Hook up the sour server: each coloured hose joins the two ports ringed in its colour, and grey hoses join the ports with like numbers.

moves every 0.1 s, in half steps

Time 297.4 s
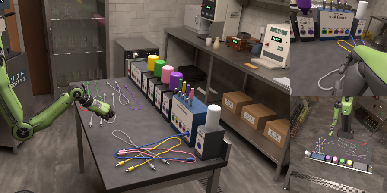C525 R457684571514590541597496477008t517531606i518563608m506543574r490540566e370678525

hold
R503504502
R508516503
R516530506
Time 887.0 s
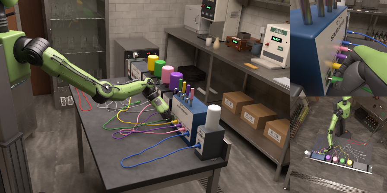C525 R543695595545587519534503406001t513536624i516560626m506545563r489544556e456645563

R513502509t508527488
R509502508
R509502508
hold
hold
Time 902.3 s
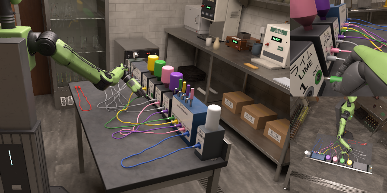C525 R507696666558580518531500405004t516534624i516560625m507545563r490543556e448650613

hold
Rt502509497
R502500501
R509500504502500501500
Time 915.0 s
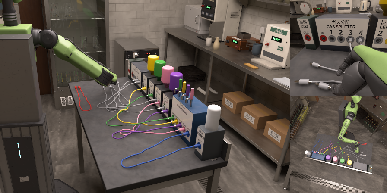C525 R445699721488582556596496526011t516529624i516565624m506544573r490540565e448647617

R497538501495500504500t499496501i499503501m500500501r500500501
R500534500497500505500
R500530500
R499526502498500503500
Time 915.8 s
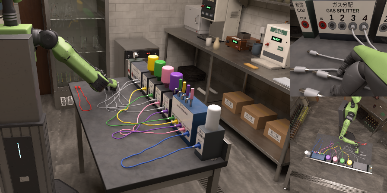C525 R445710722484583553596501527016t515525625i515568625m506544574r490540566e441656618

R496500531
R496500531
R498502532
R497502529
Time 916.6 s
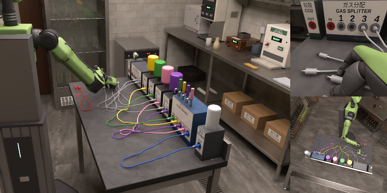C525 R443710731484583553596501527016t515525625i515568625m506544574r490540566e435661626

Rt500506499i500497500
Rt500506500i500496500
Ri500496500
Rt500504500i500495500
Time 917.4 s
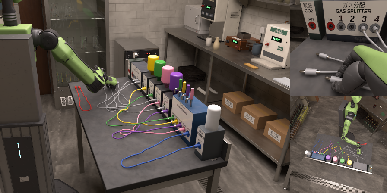C525 R443710731484583553596501527004t515533625i515561626m506544574r490540566e435661626

Rt501511496i502489496m500500498r500500498
Rt501517493i503483493m500500497r500500497
Rt501519493i503482493m500500497r500500497
Rt501516494i502484494m500500497r500500497
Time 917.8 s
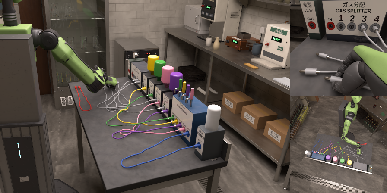C525 R443711731484583553596501527002t516535624i516560625m507544571r490541563e435661625

Rt500510497i501490497m500500497r500500497
Rt500509497i501491497m500500497r500500497
Rt501511497i502489497m500500497r500500497
R500496500t501514495i502486495m500500497r500501497
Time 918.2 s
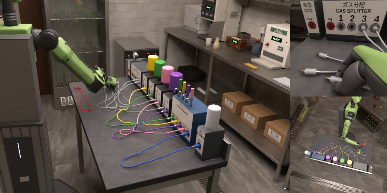C525 R443711731484583553596501527003t516534624i516560626m507544568r490541559e435661625

R502472501501502498500t501516495i503484494m500500497r500501497
R503444502503506495500t500511497i501490496m500500497
R508420498504514493500t500508498i501492498m500500497r500501498
R513410492506522494500
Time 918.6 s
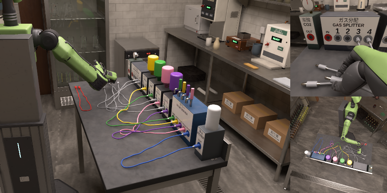C525 R445697731491582556598497519003t515534624i516560626m507544564r490542556e439657626

R523420484507530497500t501510497i501490497m500501498r500501499
R532440478506534499500t502512497i502488496
R536458478506536502500t501514496i502486495
R539470478506536502500t502516495i503485494
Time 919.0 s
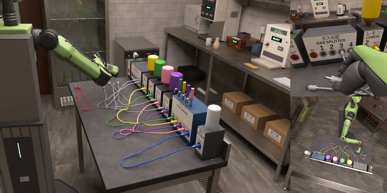C525 R453685726507580560600497493003t515534624i516560626m507545562r490543556e444651628

R538480475506536502500t501509497i502490497
R538486475506536502500i501492497
R534490477504532501500
R528494480504524501500
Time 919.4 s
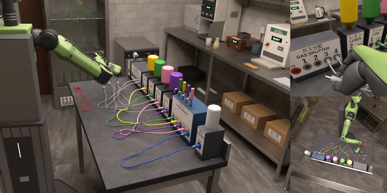C525 R461682721521577560595499469003t516534624i516560625m507545562r490543556e446649629

R515496488503514499500
hold
R500500500
hold
B501500500
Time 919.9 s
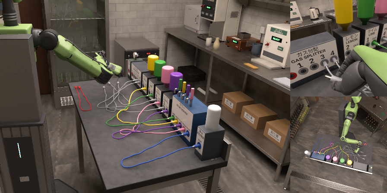C525 R462682720523577560594499465003t516534624i516560625m507545562r490543556e446648629

B509500500
B523500499
B538500495
B548499490
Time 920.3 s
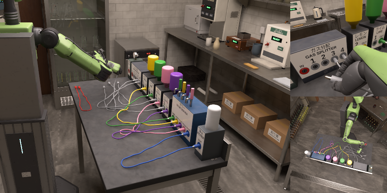C525 R458682733522577560594499467003t515535624i516560625m507545562r490543556e444648640

B553499490
B551498492
B544498493
B531498495
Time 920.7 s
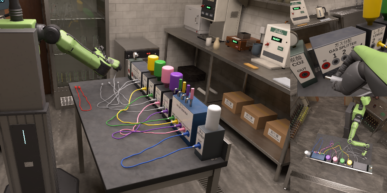C525 R456682753523577560594499466003t515535624i516560625m507545562r490543556e440648660

B515498497
hold
hold
hold
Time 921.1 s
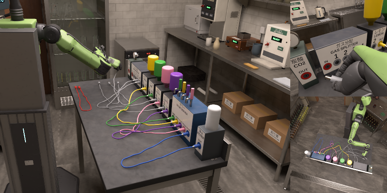C525 R457682753523577560594499465003t515535624i516560625m507545562r490543556e440648663

hold
hold
hold
hold
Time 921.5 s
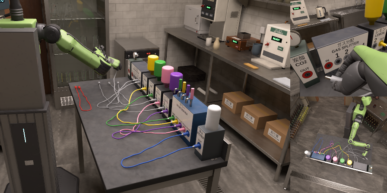C525 R456682754523577560594499465003t515535624i516560625m507545562r490543556e440648663

hold
hold
R512502493500510500500 B500500500
R524502485502520501500
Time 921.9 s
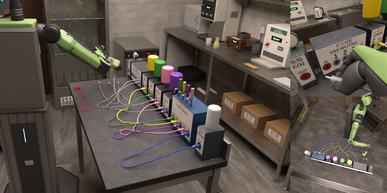C525 R458683753526577559592499460003t515535624i516560625m507545562r490543556e440648663

R533502479504528501500
R540504476504534501500
R543506475502536501500
R544508477499538502500
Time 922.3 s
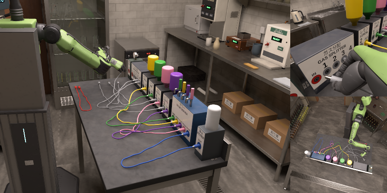C525 R467684748539576552579501439003t516534624i516560625m507545562r490543556e439648666

R543508478499538502500
R540510479498538503500
R538512479495536504500
R535516483493536507500
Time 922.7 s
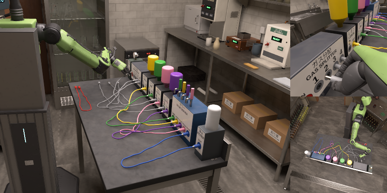C525 R476687743550578537559501419003t516534624i516560625m507545562r490543556e436649672

R528520487491534511500
R519522489488532514500
R510522492487528516500
R501524496488522518500
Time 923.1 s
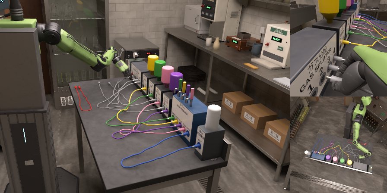C525 R480692740547586519538499408003t516534624i516560625m507545562r490543556e431649682

R494520498489516517500
R490514501493510514500
R494506501496506507500
hold
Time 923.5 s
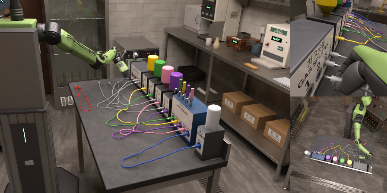C525 R478695740541591512532498405003t516534624i516560625m507545562r490543556e428648689

R498500499500500500500
hold
R502500501
R509498504
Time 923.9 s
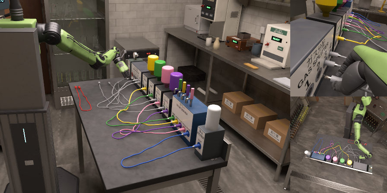C525 R479695740540591512532498405003t516534624i516560625m507545562r490543556e428648689

R516498506502500501500
R517498507502500501500
R513498506503500499500
R511498505503500499500
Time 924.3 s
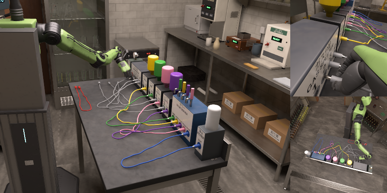C525 R482695741540591514532500405003t516534624i516560625m507545562r490543556e428646691

R511498505t500508497i502490497
R508500503502500501500
hold
Rt501509498i501489497
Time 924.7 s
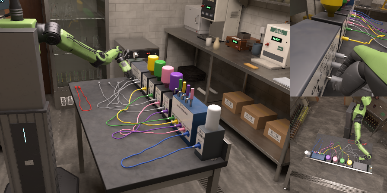C525 R483695742539591514532501405003t515534624i516560625m507545562r490543556e428645692

Rt501511497i501487496
Rt502515495i503483494m500500501
R503500502t503522491i504477490
R507500504t503525490i505474488
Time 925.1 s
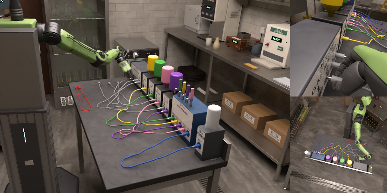C525 R483695742539591514532501405002t515536624i519560626m507545563r490543556e428645692

R508500506503498499500t503526489i502472486
R509502508t505524490
R510504507502500501500t508524490
R510502507i504473487
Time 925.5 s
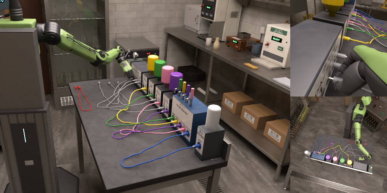C525 R484695742539591515532502405001t511537623i517559625m507545563r490543556e428644693

R513504509503498502500
R513504509
R510504507t509525489i505474488m500500499
R508504506503500499500
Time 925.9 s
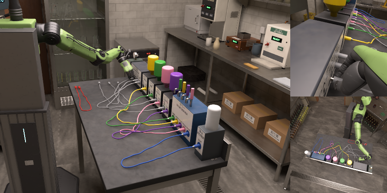C525 R485695743538591516532503405001t512537623i516560625m507545563r490543556e428643694

hold
hold
R504506505500498500500t505513496i502486495
R501506503t500499500i500499500
R499506502t500498500i500501500
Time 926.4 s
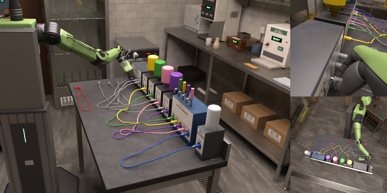C525 R485695743539591516532503405002t512537623i515561626m507545562r490543556e428644693

R496506499498498499500t500497500i500502500
R489504498499492494500t500496500i500502499
R484502494498488492500t501494500i500503499m500500502r500499502
R481500490498484492500t502495501i500503500m500497504r500499505
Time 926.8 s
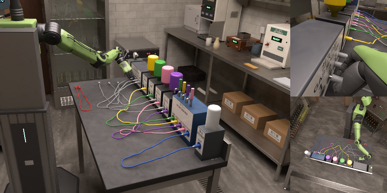C525 R484695743541590518537501407008t512532623i515565625m507545563r490542556e429646689

R479500488498482489500m500499505r500499505
R480502487501476488500i500500501m500498508r500499506
R482504488502472487500t501499500i500499500m499500506r500499505
R487502491503482492500m499500503r500499504
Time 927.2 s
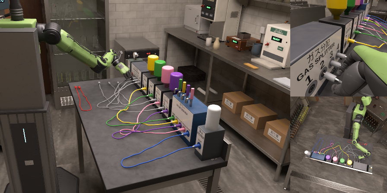C525 R479696740545586525553497415011t514528624i515567626m507543571r490541564e432651678

R495500497501494498500m500500502
R499500502m500500502
Rr500500501
R500500500500500500500t500503500i500496500m500501502
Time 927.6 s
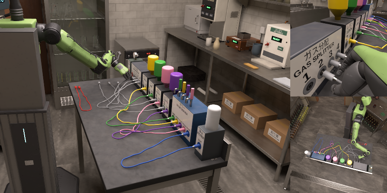C525 R479696740545585527555497417012t515528624i515566626m506543573r490540566e432651676

Rt500504500i500495500
Ri500495500
Rt500503500i500494500
Rt500503500i500494500
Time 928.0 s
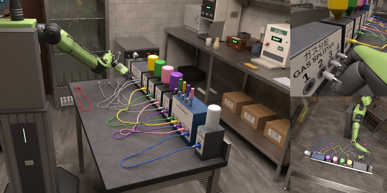C525 R479696740545585527555497417005t515532624i515560626m506544574r490540566e433651676

Rt500503501i501494500
Rt500503501i501495500
Rt500504500i500499499
Rt500506499
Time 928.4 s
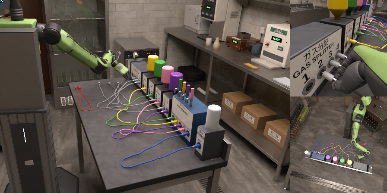C525 R479696740545585527555497417000t515535625i516557626m506544574r490540566e433651676

Rt500507499
Rt500503500i500498500
Rt502510496i502488496m500500498r500500499
Rt503520492i504477491m500500497r500500497
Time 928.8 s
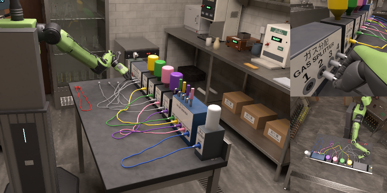C525 R479696740545585527555497417000t514538625i516558626m506544574r490540566e433651676

Rt504529487i506469486m500500497
Rt504530486i505469484m500500497r500500497
Rt503531485i504468483m500500497r500500497
R503500502i506468483m500500497r500500497
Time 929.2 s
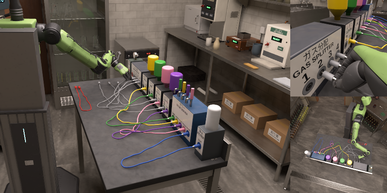C525 R479696740545585526555497417000t514539624i516556626m506544570r490540562e432651676

Rm500500497r500500497
R505498503m500500497r500501497
R512498508m500500497
R517498511502500501500m500500497r500501498
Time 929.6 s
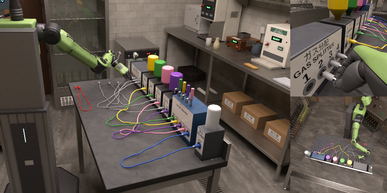C525 R479695740545585526555497417000t514539624i516556626m507544566r490541558e432651677

R522500514m500500497r500501498
R526502515504498501500m500501498
R529502514m500501498r500501499
R530500513503498499500
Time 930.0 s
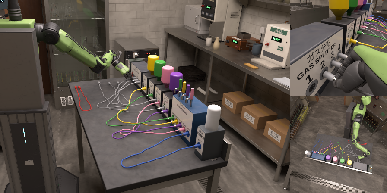C525 R481695741545585527555498416000t514539624i516557626m507545563r490542556e432650678

R526502512
R523500513
hold
hold
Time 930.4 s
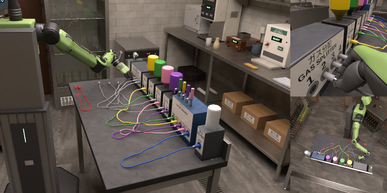C525 R481695741545586526554497416000t514539624i516557626m507545563r490543556e432650679

R516502508501498498500t505527487i506471485m500500501
R511502505t503511495i503487494m500500502r500499504
R503502502t502493500i500506499m500499506r500499505
R498500499499498497500t501486500i499512499m500498509r500497507
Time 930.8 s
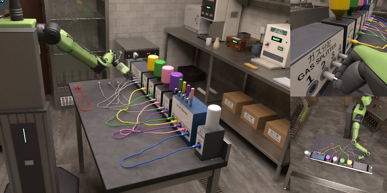C525 R481695741545585527555497416001t515536624i516560625m507544567r490542560e432651678

R493498496t501484501i499513500r500498507
R489494495499498497500t500490500i499510500m500500505
R488482492502494494500t500497500i500503500
R492470490506488487500i500499500
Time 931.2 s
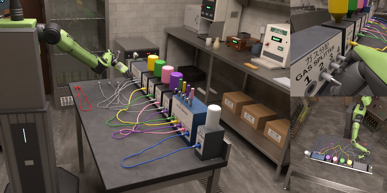C525 R479692740548583529557496418019t515524624i515571625m507544574r490540566e434651675

R492464487507482483500
R490460486508478481500
R484462487508474481500
R477468487507470483500
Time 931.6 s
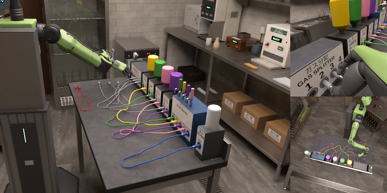C525 R476684737552574543570491430018t515524624i515570625m507544574r490540566e441646664

R472476488504470486500
R468482491502470489500
R467488492502472494500
R467494492499476497500
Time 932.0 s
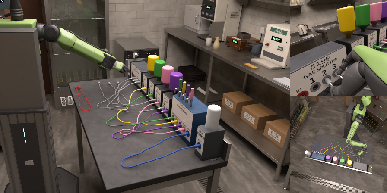C525 R469680736546570555584487447018t515524624i515570625m507544574r490540566e448637656

R479498496
R493500500500496500500
hold
hold
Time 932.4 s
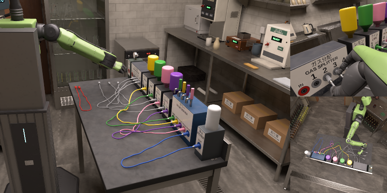C525 R467680735544570557586487450018t515524624i515570625m507544574r490540566e449635655

B499500501
B494500509
B483500524
R498498499 B472499541
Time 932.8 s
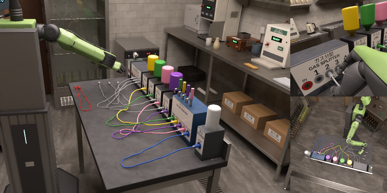C525 R463680737541570558588487454018t515524624i515570625m507544574r490540566e449635655

B463498554
B456498562
B453497565
R500500500 B453497566
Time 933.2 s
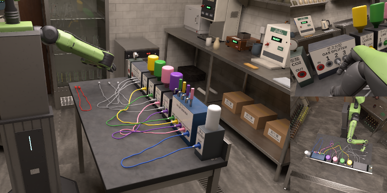C525 R443680741529570566595487472018t515524624i515570625m507544574r490540566e446635658

R499500502 B458498560
B464498549
B474499538
R499502502 B486499520
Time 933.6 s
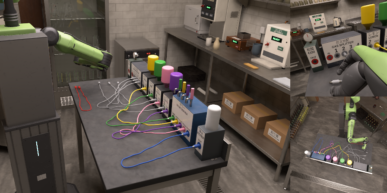C525 R430679740520570569598487485018t515524624i515570625m507544574r490540566e443635659

R501502503
hold
R499502502
hold
